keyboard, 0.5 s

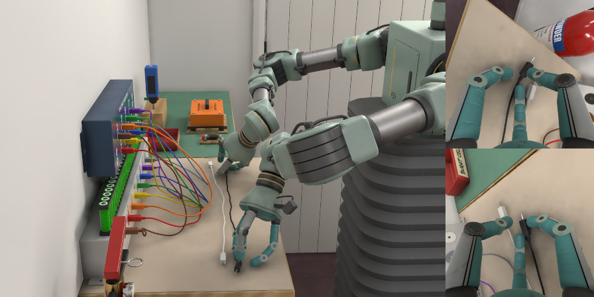R 4 615 1422, -40 74 54, 44 67 -59, 26, tips 0 -21 147, 19 10 146, -18 10 146. L 45 616 947, -34 75 -57, -38 -67 -64, 26, tips 0 21 147, 18 -10 146, -18 -10 146. Base. Camera 635, 0 37 93, 100 0 0

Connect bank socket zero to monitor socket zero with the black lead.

R> a1 s1 L> z3
